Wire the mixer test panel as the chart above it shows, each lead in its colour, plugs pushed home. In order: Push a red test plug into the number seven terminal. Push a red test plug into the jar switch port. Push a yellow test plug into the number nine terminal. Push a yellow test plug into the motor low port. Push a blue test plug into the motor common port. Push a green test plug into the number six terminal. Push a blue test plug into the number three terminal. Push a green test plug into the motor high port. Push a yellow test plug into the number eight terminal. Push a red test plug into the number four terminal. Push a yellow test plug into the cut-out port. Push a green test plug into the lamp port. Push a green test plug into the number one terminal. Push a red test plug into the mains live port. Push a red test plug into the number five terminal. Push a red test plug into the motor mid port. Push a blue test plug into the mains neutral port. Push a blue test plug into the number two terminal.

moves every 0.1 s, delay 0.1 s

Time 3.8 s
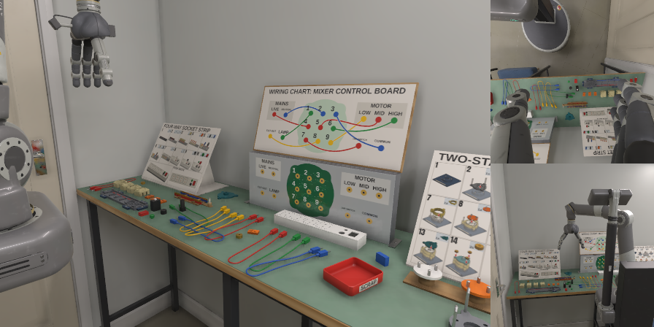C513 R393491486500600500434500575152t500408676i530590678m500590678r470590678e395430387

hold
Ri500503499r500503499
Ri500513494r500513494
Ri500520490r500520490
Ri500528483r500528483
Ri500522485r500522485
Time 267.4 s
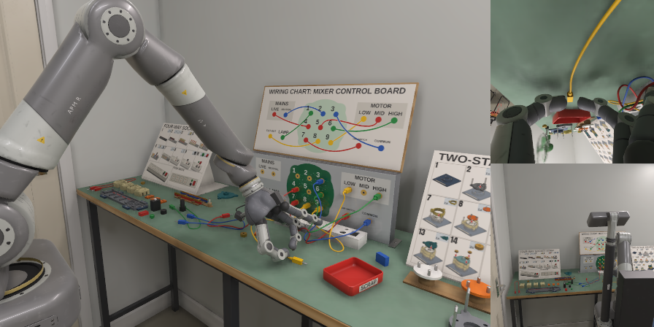C513 R528601433551583477560485579016t500479658i530625656m500519660r470625657e440474403

R502504498
Ri500499501
R500500499
hold
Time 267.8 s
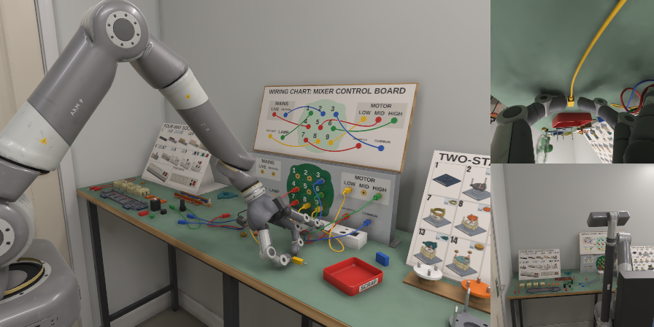C513 R529602432551583477560485579016t500479658i530626656m500519660r470625657e441474403

hold
Ri500498502
Rt500505500i500499501m500495500
hold
Rt500505500m500495500
Rt500504500m500495500
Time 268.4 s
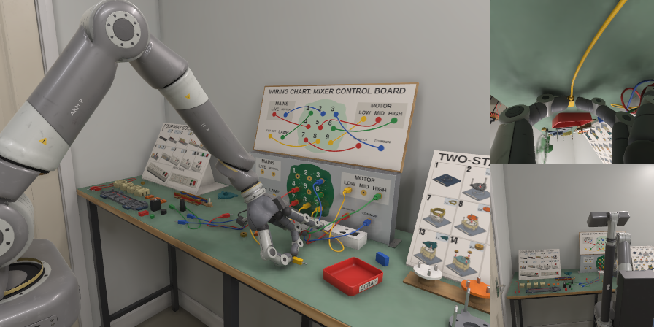C513 R529602432551583477560485579008t500483658i530625656m500514660r470625657e441474403

Rt500504500m500495500
Rt500504500m500495500
Rt500502498i500499501m500495497r500499501
Rt500508494i500496504m500485491r500496503
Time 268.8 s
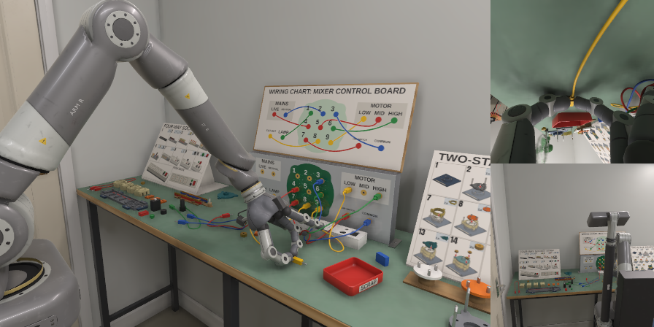C513 R529602432551583477560485579004t500485659i530625657m500512661r470624657e441474403

Rt500514491i500492507m500478485r500492506
Rt500515490i500491508m500476484r500492506
Ri500491507r500492506
Ri500490507r500492506
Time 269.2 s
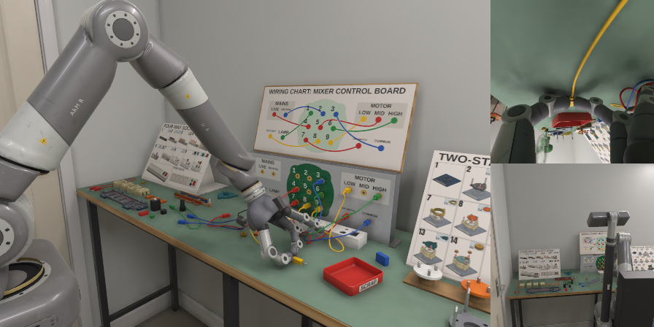C513 R529602432551583477560485579004t500485659i530618663m500512661r470616664e441474403

Ri500491507r500492505
Ri500494504r500492505
R500498498r500492505
R500493498r500492505
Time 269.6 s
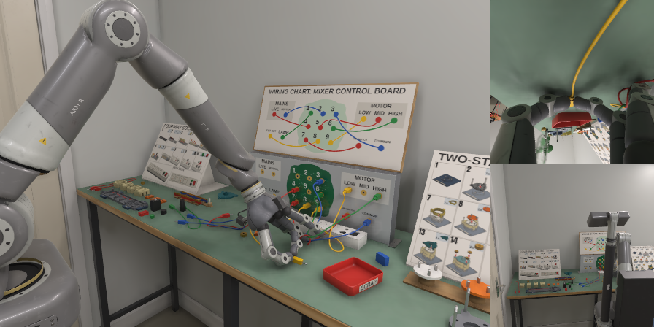C513 R529601432551583477559485579004t500484659i530608670m500512661r470605671e441474403

R499487497500501500500r500492505
R498480494m500476484r500492504
R496472492500499500500
R495464490500498500500
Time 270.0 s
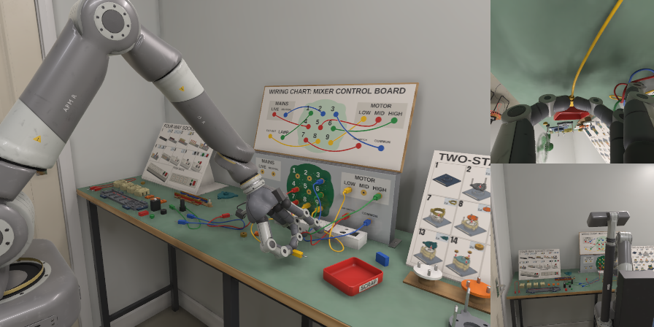C513 R528591430552583478558484580004t500484659i530606672m500512661r470596676e435470399

R492460488500494501500i500502499r500498501
R489458489499488501500
R488457492499484500500
R488461495500482500500
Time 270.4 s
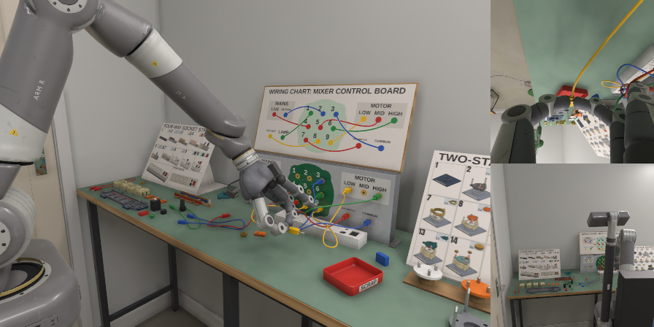C513 R523573426555583488542485590004t500484659i530608671m500512661r470596676e421461387

R489466498500482500500
R489471501500482500500
R488474504500482500500
R487476505500482500500
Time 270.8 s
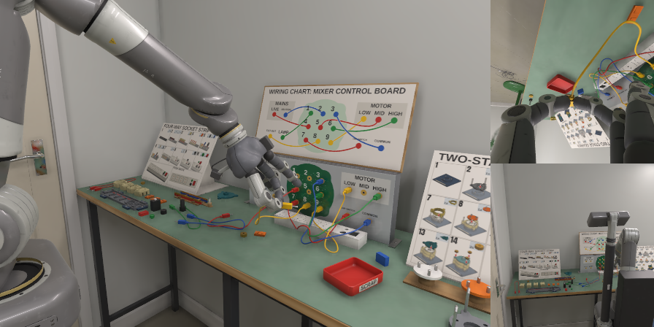C513 R518561427557582502518485597004t500484659i530608671m500512661r470595676e406457378

R487477507501482501500
R487479508501482501500
R487480509500482500500
R486481510500482500500
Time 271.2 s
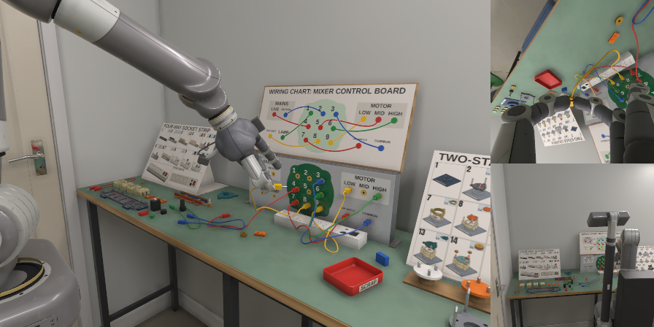C513 R512552430554582518491485598004t500484659i530608671m500512661r470595676e395456374

R486482512500481501500
R486483512500481501500
R487484512500483501500
R487486511501484501500
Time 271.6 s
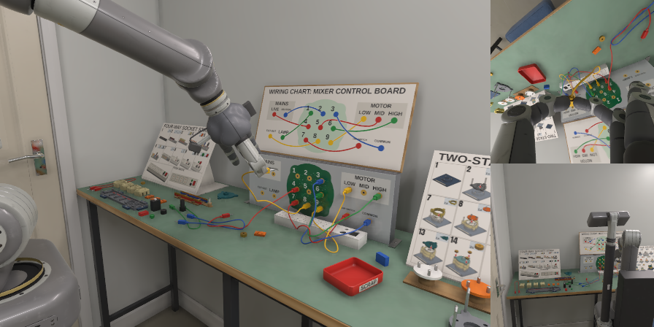C513 R506544436547583531464485592004t500484659i530608671m500512661r470595676e390457370

R491490508501488500500
R497495503500495500500
R500499501
hold
